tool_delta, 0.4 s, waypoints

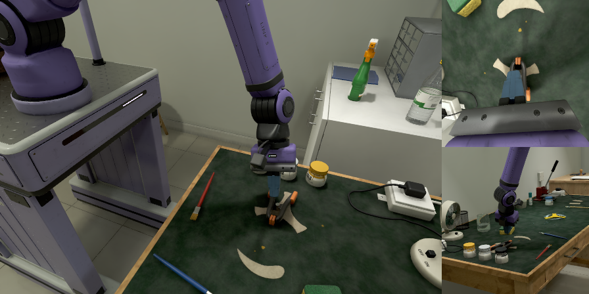R 129 417 415, 8 91 -40, -95 19 25, 0. Camera 505, 1 58 81, 100 -1 0

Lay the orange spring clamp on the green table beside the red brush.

R495497499491504511548
